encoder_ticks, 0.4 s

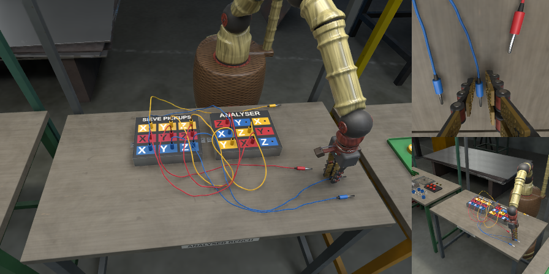R joints -18 36 29 65 13 48 -83, 692 261 23, -1 17 -99, -100 -5 0, 19. Torso joints 184. Base. Camera 1162 -270 809, -66 10 -75, 11 99 3
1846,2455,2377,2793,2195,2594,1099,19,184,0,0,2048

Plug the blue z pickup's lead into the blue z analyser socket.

1846,2455,2378,2793,2196,2588,1096,0,184,0,0,2048
